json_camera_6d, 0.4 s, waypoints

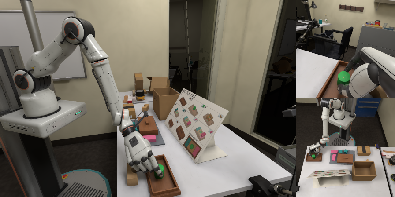R 43 311 643, 53 82 24, 19 16 -97, 23, tips 21 37 176, 21 98 178, 9 64 89, -14 61 80, -31 60 72. Camera 1295, -4 -94 -34
{"arm": {"position": [0.043, 0.311, 0.643], "rotation": [0.829, -0.556, 0.069, 0.190, 0.164, -0.968], "gripper": 0.023, "thumb": [0.021, 0.037, 0.176], "index": [0.021, 0.098, 0.178], "middle": [0.009, 0.064, 0.089], "ring": [-0.014, 0.061, 0.080], "little": [-0.031, 0.060, 0.072]}}

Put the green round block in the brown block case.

{"arm": {"position": [0.043, 0.311, 0.644], "rotation": [0.829, -0.555, 0.068, 0.190, 0.165, -0.968], "gripper": 0.032, "thumb": [0.021, 0.029, 0.176], "index": [0.021, 0.104, 0.178], "middle": [0.009, 0.062, 0.097], "ring": [-0.014, 0.059, 0.085], "little": [-0.031, 0.059, 0.074]}}
